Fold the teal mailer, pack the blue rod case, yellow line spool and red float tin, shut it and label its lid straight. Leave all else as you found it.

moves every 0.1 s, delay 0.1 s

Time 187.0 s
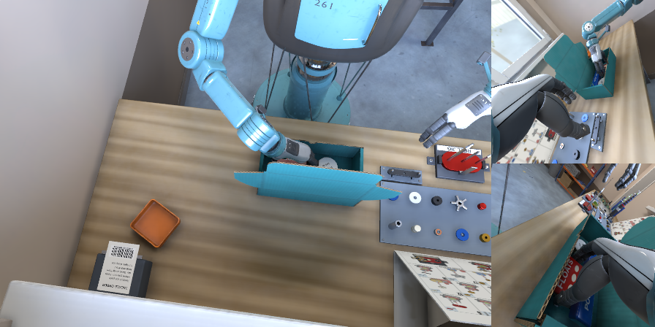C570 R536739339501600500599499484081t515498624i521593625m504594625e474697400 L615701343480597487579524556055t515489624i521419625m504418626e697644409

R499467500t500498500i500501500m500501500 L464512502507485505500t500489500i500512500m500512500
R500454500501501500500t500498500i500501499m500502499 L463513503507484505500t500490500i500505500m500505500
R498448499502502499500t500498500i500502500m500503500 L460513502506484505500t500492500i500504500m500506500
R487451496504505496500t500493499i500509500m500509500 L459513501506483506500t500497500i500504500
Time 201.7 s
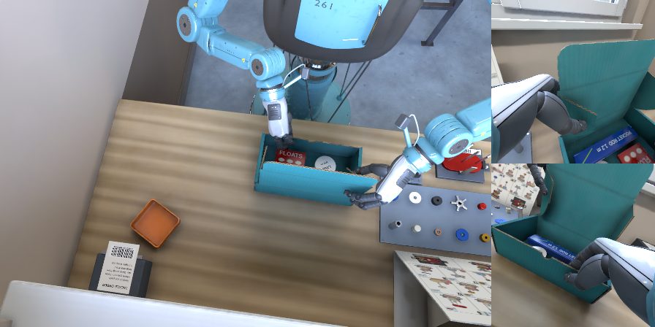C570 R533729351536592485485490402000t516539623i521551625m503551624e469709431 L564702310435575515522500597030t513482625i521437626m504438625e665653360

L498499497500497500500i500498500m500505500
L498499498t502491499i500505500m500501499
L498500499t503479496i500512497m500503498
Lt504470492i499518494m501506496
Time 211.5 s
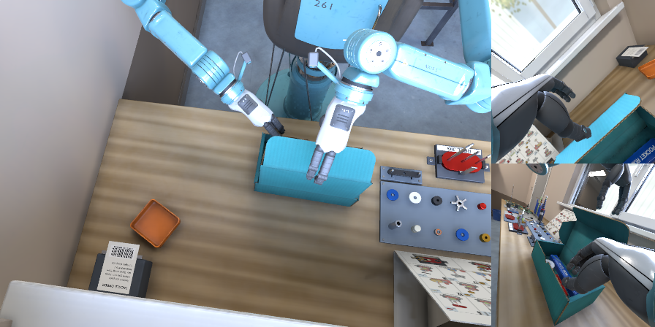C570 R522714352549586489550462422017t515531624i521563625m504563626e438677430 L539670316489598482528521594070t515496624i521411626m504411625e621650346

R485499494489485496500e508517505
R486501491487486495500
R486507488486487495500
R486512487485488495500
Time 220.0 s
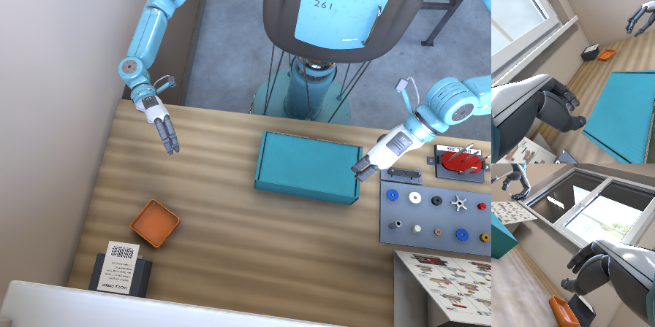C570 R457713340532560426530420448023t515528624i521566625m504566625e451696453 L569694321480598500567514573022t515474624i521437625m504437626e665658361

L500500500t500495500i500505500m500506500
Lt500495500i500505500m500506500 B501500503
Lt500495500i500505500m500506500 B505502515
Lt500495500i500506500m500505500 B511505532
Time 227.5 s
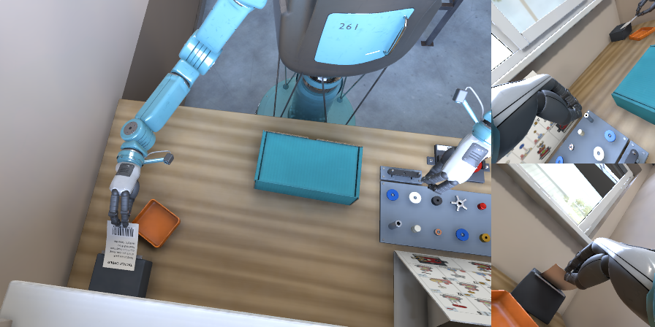C570 R431712292489547413494412453000t515541623i522551625m504552625e472706406 L605694313481598495547514587000t515459624i521449625m504451624e688658375

R501467502e480486513
R501483501
hold
hold
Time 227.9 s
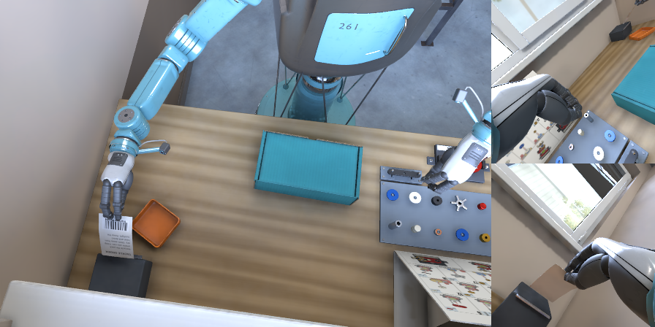C570 R431699293489547413495412453000t515541623i522551625m504552625e464700412 L605694313481598495547514587000t515459624i521449625m504451624e688658375

hold
hold
R515499506500492500500 L489506505498507500500
R531498512501484501500t502511496 L478512511496513500500
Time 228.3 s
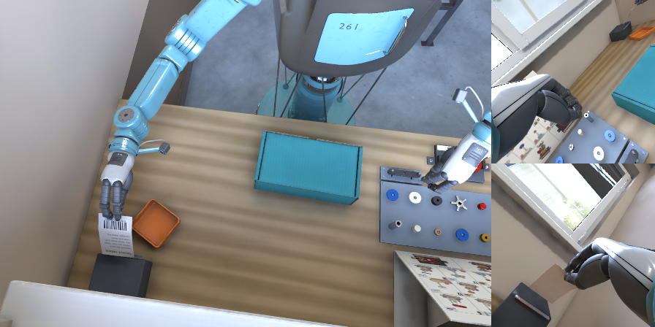C570 R431699293489547412495412453000t515541623i522551625m504552625e464700412 L605694313481598495547514587000t515459624i521449625m504451624e688658375

R541496516502481502500 L472516515495517500500
R546496517502480502500 L470517515494517500500
R549496517502480501500 L470517515494517500500
R550496517503480501500 L469517516495517500500
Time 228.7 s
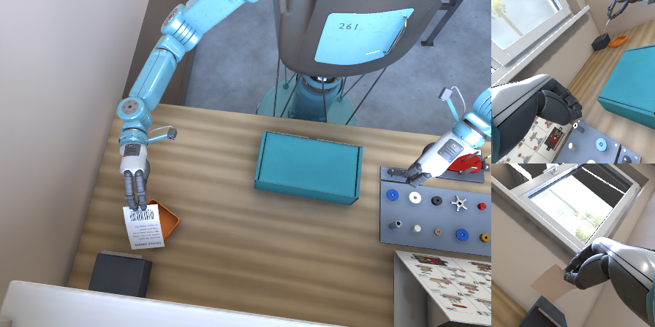C570 R445698299506548413506413452000t516541623i522551625m504552625e461698419 L597699317480598493563518576000t515459624i521449625m504451624e685663373

R550495518503480501500 L470517515495517500500
R551495518502480501500 L470518515495516500500
R551496517502480501500e493492505 L472516514495516500500
R550496517502480501500e491490502 L475514512495515500500e487503491
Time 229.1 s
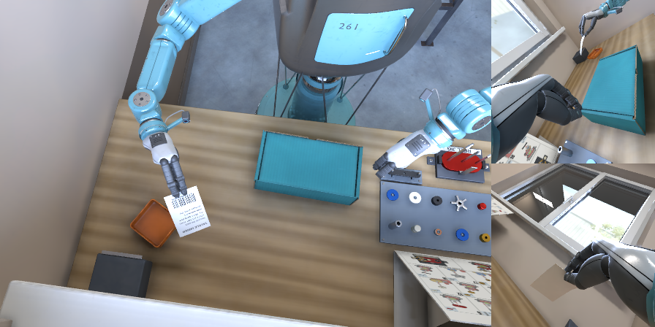C570 R467696306529552420521415452000t516541623i522551625m504552625e459695425 L584706323479597491579523557000t515459624i521449625m504451624e679668369

R550496517502480501500e491490499 L484509508497510500500
R550495517502480501500e492491495
R551495517502480502500e492492492 L500500500500501501500
R551495516502480502500e492492488
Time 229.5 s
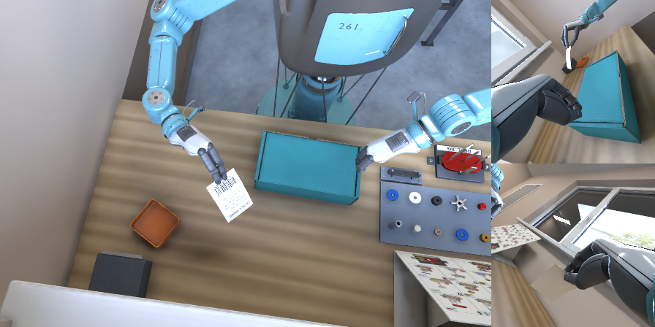C570 R491694315552555435537417459000t516541623i522551625m504551625e455691425 L575711327477597489588526541000t515459624i521449625m504451624e675668367

R551496516502480501500e492493484
R550495516502480501500e492493481
R550495517502480501500e493494477
R550495516502480501500e495495473
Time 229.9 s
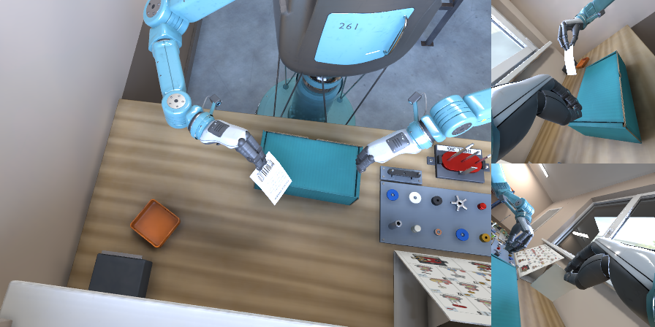C570 R513692323566558453550419469000t516541623i522551625m504551625e452688419 L575711327476597489588526540000t515459624i521449625m504451624e676668367

R550496516502480501500t503511495i498491496e499497469
R548498515502481501500e503501467
R540506511502483501500
R530514507502486501500
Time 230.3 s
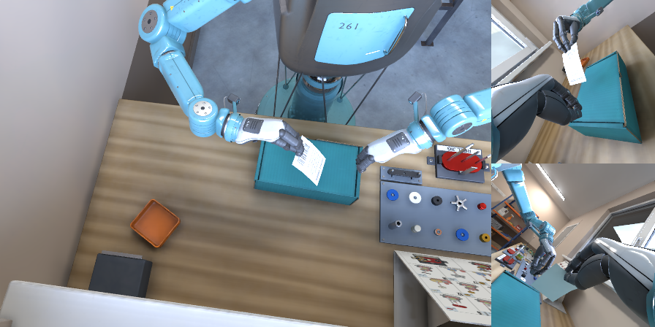C570 R532691329575560472557420481000t516540623i521551625m504551624e451686407 L575711327476597489588526540000t515459624i521449625m504451624e676668367

R516511504501492501500
R505505502500497500500
hold
hold
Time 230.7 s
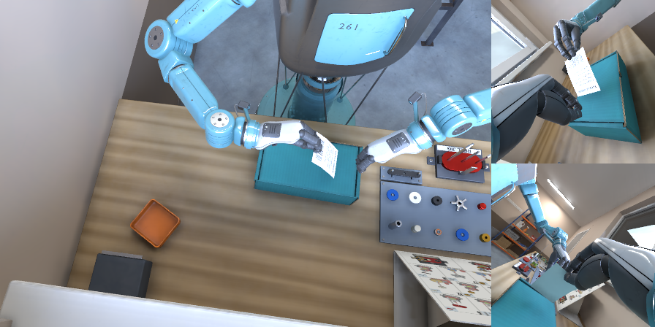C570 R543695333577562486561421489000t516540623i521551625m504551624e455690400 L575711327476597489588526540000t515459624i521449625m504451624e676668367

hold
R499509500499499500500
R496518501499498500500
R493522502499498500500
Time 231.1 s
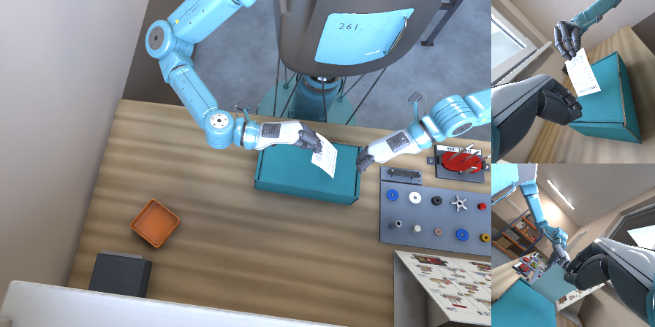C570 R542696333578561486561421490000t516540623i521551625m504551624e456690400 L575711327476597489588526540000t515459624i521449625m504451624e676668367

R490521503 L496501501
R488520503500499501500 L478504504
R486520503e500500506 L460509507
R486520502e500501505 L452512509
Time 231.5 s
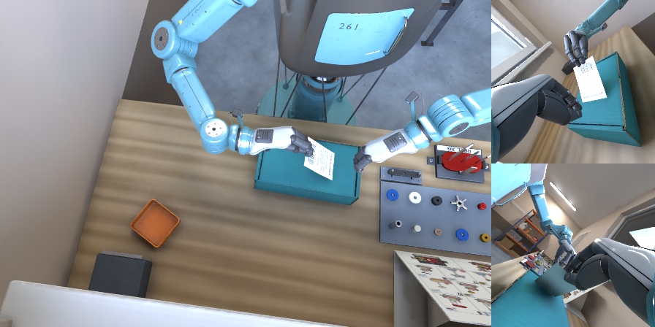C570 R539705334578561488561421492000t516540623i521551625m504551624e458693403 L572712328476597489588526541000t515459624i521449625m504451624e673670366

R488521502500500500500e502503505 L458513508
R491522501e504505504 L475514505
R493520501 L491515502
R496513501 L499515501
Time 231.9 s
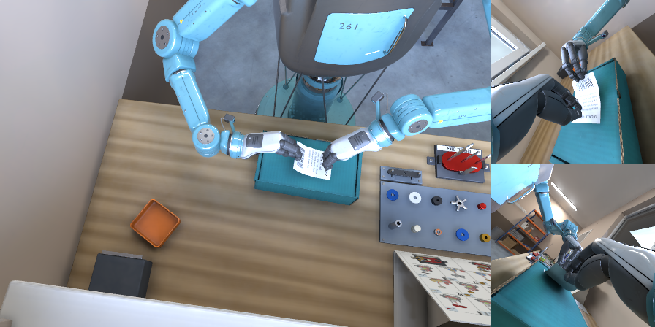C570 R534714335578561488561421492000t516540623i521551625m504551624e458695405 L555717331476597489588526541000t515459624i521449625m504451624e659677362

L500513500
R500501500
L501507500t502491497i499508497m500503499
Lt503484494i498513495m501505498
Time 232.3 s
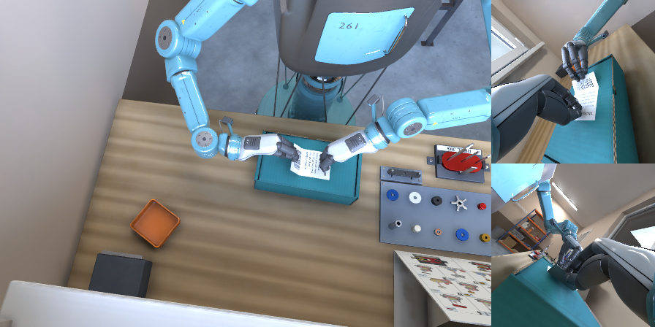C570 R533717335578562488561421492000t516540623i521551624m504551624e459695406 L555721331476596489587527540000t514458623i521449625m504450624e658679363

Lt503482493i498514494m501506497
hold
R500500500t501506498i500496498m500498499 L499507499t503484493i501514494
R500498500t501500500i500499500m500499500 L500509499t502491496i503509497m500502499
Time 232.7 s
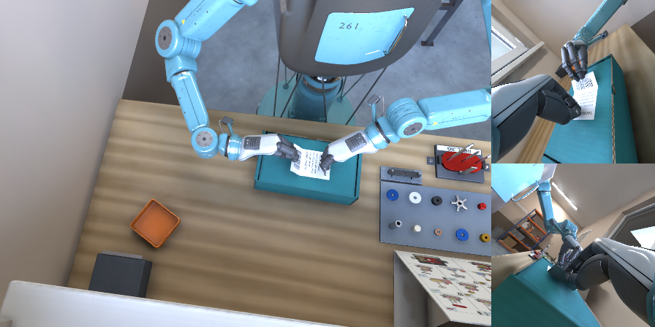C570 R533717335578562488561421492000t516540623i521551624m504551624e459696406 L555721331476596489588527540000t514456623i518449625m504451624e659679363

R499497500t500499500i500501500m500501500 L500509499t501494497i501507497
R497497500t500499500i500502500m500502500 Lt502487494i497510495m500504498
R494496500t501499500i500503500m500503500 Lt502486494i497512495m500505498
R490495500t501499499i500504500m500504500 Li497512495
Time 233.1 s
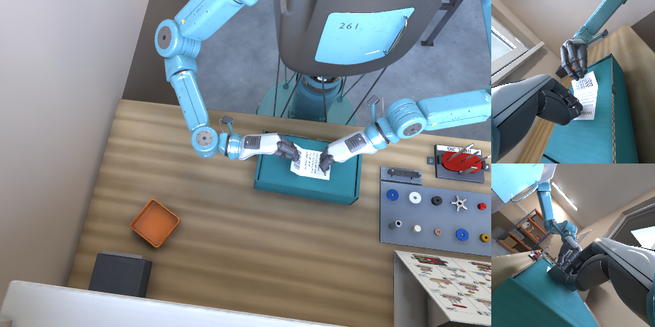C570 R533716335578562488561421492000t515537623i521551624m504551624e459695406 L555721331475596489587527540000t515455622i523450625m504451624e658680363

R485494501t501495499i500509500m500509500
R480494502t501494500i500509501m500509501 L503508499t503486494
R474495504t501496500
R469497505t500498500 Li496512495
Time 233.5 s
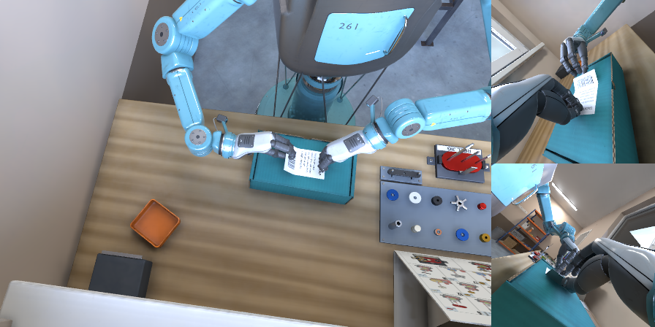C570 R528715336578562488561421492017t515528624i521560625m504560625e457694407 L554721331475596489587528540000t514454621i523451625m504451624e658680363

R475499504t500501500i500501500e491490505 Lt503486495
R487500501t500503500e494493501 Li497514494
Rt500503500
hold
